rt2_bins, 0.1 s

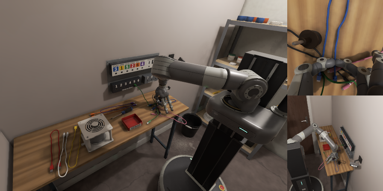R 44 -510 841, -2 3 -100, -2 100 3, 0, tips 0 -12 159, 30 113 166, 0 7 161, -30 113 167. Base. Camera 784 146 1562, -53 -64 -55, -80 60 7

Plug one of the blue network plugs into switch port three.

0 127 129 130 128 128 128 255 128 128 128 128 126 129 128 128 128 128 126 129 128 128 128
